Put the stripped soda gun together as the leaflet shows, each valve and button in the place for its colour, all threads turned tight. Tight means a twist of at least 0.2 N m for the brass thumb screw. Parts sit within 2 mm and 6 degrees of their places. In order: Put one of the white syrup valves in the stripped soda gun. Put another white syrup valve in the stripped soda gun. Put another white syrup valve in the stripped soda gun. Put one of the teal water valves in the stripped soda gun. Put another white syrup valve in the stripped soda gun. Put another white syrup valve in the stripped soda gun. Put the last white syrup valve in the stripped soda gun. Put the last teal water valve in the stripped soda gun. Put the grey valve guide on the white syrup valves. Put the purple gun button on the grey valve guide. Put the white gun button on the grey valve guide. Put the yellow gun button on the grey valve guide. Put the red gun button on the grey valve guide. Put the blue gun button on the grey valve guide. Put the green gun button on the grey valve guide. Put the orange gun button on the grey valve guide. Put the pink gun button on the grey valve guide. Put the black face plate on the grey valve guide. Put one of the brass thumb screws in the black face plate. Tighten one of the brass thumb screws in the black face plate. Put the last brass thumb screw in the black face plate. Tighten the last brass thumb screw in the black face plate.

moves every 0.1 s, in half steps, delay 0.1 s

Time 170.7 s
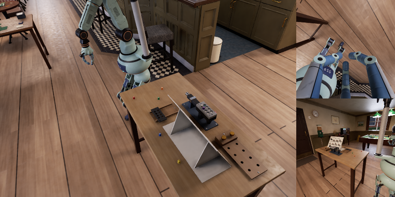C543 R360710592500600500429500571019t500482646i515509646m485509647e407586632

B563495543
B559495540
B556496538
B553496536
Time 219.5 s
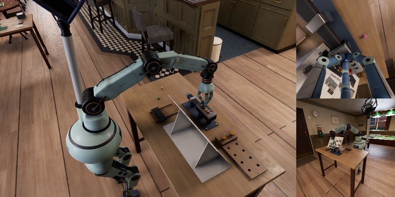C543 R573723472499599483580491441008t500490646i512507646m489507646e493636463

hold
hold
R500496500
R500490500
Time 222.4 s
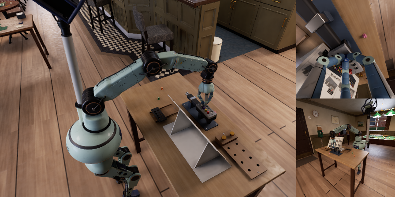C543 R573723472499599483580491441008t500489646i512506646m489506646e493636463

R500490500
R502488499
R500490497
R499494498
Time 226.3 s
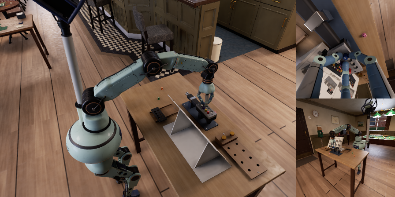C543 R574723471499599483580491441019t500483646i516509647m484509646e493636462

Rt500505500i495497500m504498500
R500502500t500499500i499500500m504498500
Rm504498500
Rt500500499i500500499m502499500
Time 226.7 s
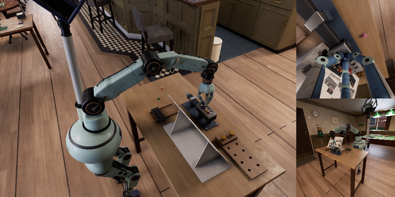C543 R574723471499599483580491441012t500485647i512507647m489507647e493636462

Rt500505498i494496497m503498498
Rt500506498i493496497m504498497
hold
hold
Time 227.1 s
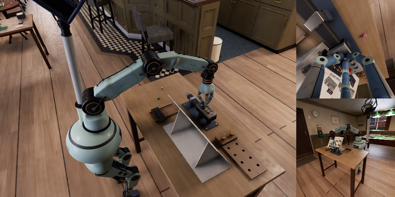C543 R574723471499599483580491441010t500486646i511507647m490506646e493636462

R501498502501500502500
R500498503505500504500
R500500503509500506500
R500500503509500506500i494496497m505497497
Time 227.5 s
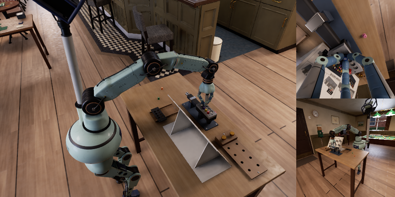C543 R574723472497599486581494441010t500487646i511507647m489506646e494637461

R502500499512500506500
R500500497513500508500t500505498
R502500496513500508500
R502502496512500506500
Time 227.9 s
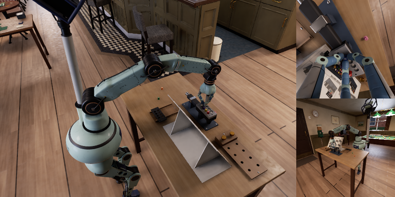C543 R574723472492599494581503441010t500487647i511507647m489506646e496640459

hold
R500500500
hold
hold
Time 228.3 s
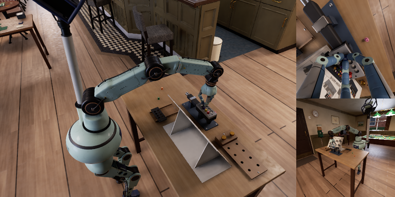C543 R574723472490599498580507441010t500487647i511507647m489506646e497640458

hold
R498500501501500502500m506498498
R497498502
R498500501
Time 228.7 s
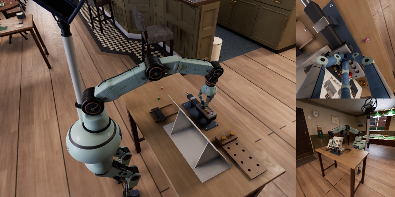C543 R574723472489599499580508441010t500487646i511507647m489506646e497641458

Ri493495496
hold
R500502500
Rt499505498
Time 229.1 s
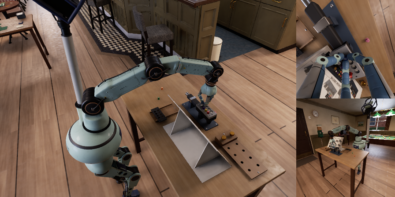C543 R574723472489599499580508441009t500487646i511507647m489506646e497641458

hold
hold
Rt500503498i496498498m503499498
Rt500499500i499500500m501500500
Rt500498500i502501500m498501500
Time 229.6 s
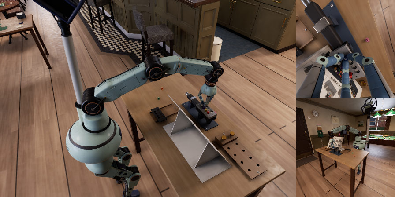C543 R574723472489599499580508441010t500487646i511508647m489507646e497641458

Rt500496500i504502500m496502500
Rt500496500
Rt500498500i503501500
hold
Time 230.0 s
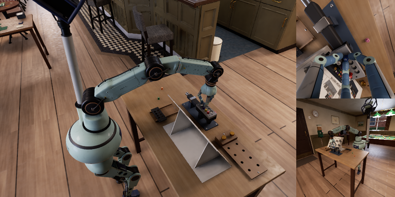C543 R574723472489599499580508441018t500482647i514509647m486508646e497641458

hold
hold
hold
R503488500
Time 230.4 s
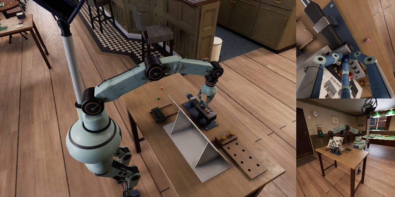C543 R574723472489599499580508441019t500482647i515509647m485509646e497641458

R503474500500498500500
R499462506500484497500
R493460510500464497500
R484468519500442497500
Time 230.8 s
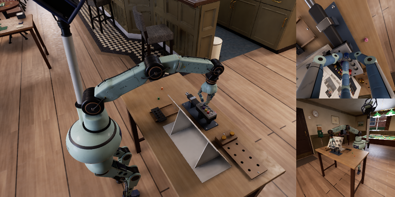C543 R574717473491600498585507448019t500482647i515509647m485509646e495637458

R476482525502428496500
R473490528504422495500
R473492530504418495500
R473492528502422496500
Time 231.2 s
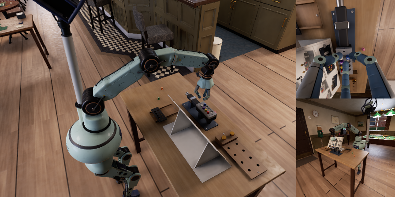C543 R569713478496600496600504500019t500482647i515509647m485509646e489627461

R473492528503420498500
R475492526504424499500
R476492525504432499500
R482494519504448499500
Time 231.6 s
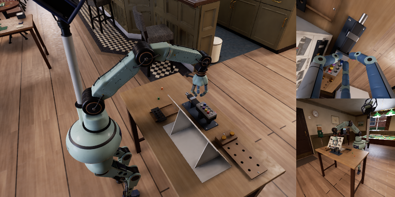C543 R563711484500600498584501554019t500482647i515509647m485509646e483620463

R488496511503468500500
R494498505501484502500
hold
hold
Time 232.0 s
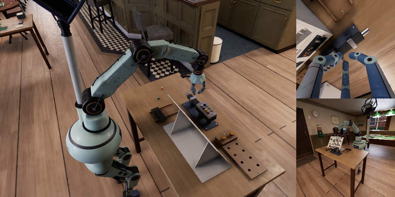C543 R561711486500600500570500571019t500482647i515509647m485509646e482618463

hold
B500501501
B499505506
B497510513
B496515521
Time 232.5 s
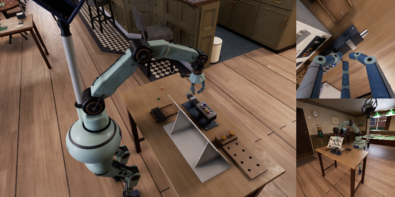C543 R559711490500600500569500572019t500482647i515509647m485509646e480619466

B495520527
B494524532
B492527537
B491530542
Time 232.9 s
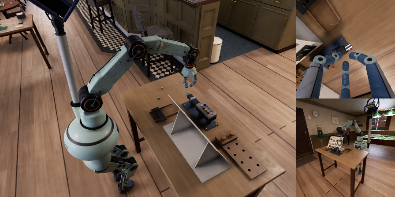C543 R547711511500600500562500578019t500482647i515509647m485509646e471619479

B490534546
B490535548
B490536549
B490536550
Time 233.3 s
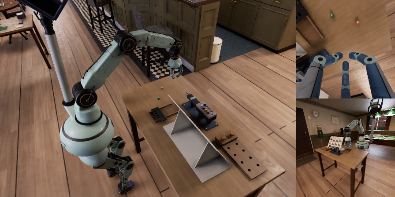C543 R525711541500600500550500586019t500482647i515509647m485509646e455619498

B490536550
B490535548
B490533545
B491531543
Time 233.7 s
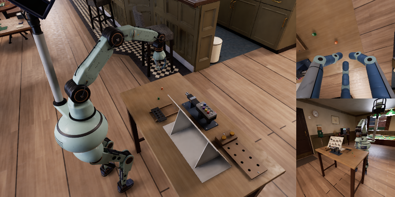C543 R500711567500600500537500593019t500482647i515509647m485509646e436619515

R500500500 B492528538
B493525533
B495520527
B496515521
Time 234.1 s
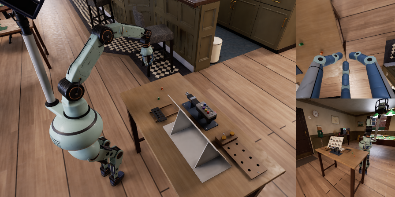C543 R479711583500600500528500596019t500482647i515509647m485509646e421619525

B498510514
B499505507
B501503506
B505505514
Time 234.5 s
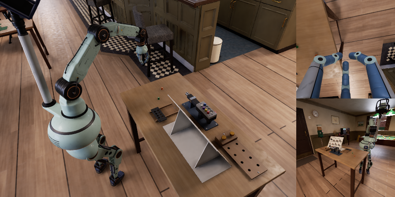C543 R473711588500600500525500597019t500482647i515509647m485509646e417619527

B510511529
B514517543
B517523555
B520527564
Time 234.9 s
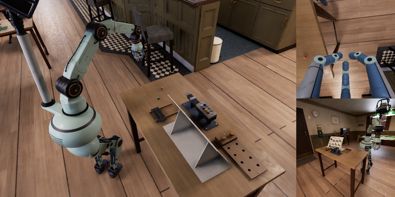C543 R457711607500600500513500599019t500482647i515509647m485509646e408619541

B522529571
B522529573
B523530574
B522528570
